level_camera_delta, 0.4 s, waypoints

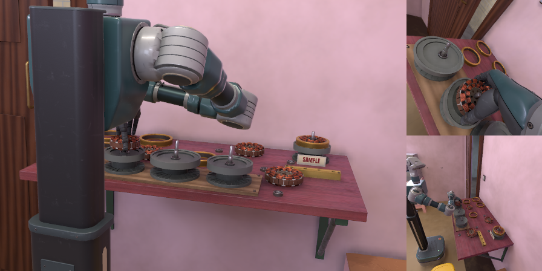R -244 376 1396, 0 100 0, -31 0 95, 95, tips 15 -7 124, 21 105 124, 4 101 126, -12 97 122, -28 99 105. Base. Camera 478, 1 24 97, 100 -4 0

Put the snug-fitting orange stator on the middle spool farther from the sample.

R499517499500500500485t500534502i499485503m500490500r501496500l500500500 B500500500
